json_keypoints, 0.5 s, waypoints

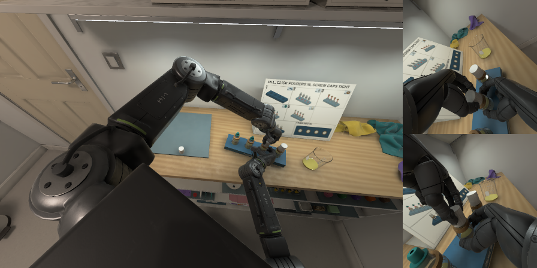R 578 -2 908, 80 40 -45, 45 -89 0, 29, tips 12 18 104, 19 59 105, 5 59 105, -8 36 47, -18 35 43. L 582 2 959, -2 2 -100, -77 63 3, 19, tips 13 -23 104, 20 -54 105, 4 -54 105, -8 -34 51, -17 -33 47. Base. Head 36 52. Camera 114 45 1477, 50 36 -79, 59 -81 0
{"right": {"points": [482.9, -50.1, 962.1, 567.3, 20.1, 907.9, 589.4, -23.5, 908.0], "thumb": [12.0, 17.6, 104.5], "index": [19.4, 59.0, 105.4], "middle": [4.6, 59.1, 105.2], "ring": [-8.1, 36.0, 46.9], "little": [-18.3, 34.8, 43.1]}, "left": {"points": [584.4, -0.5, 1079.4, 566.6, 14.0, 960.0, 596.8, -10.7, 958.9], "thumb": [13.0, -22.6, 104.0], "index": [20.3, -54.2, 105.2], "middle": [4.5, -54.2, 105.2], "ring": [-8.5, -34.0, 51.2], "little": [-17.4, -33.2, 46.6]}, "base": [0.0, 0.0, 0.000], "head": [0.626, 0.910]}

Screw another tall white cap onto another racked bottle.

{"right": {"points": [483.7, -50.4, 961.4, 571.5, 13.2, 907.1, 586.9, -17.1, 907.1], "thumb": [14.9, 46.7, 94.5], "index": [17.9, 43.9, 101.1], "middle": [4.4, 44.9, 99.9], "ring": [-8.2, 35.3, 46.6], "little": [-17.8, 34.0, 43.7]}, "left": {"points": [586.7, 1.7, 1080.0, 588.2, 13.9, 960.0, 585.0, -9.7, 960.0], "thumb": [14.1, -44.6, 96.0], "index": [18.5, -42.1, 101.1], "middle": [4.3, -42.2, 100.1], "ring": [-8.2, -34.8, 47.4], "little": [-17.8, -34.3, 42.9]}, "base": [-0.1, 0.0, 0.000]}
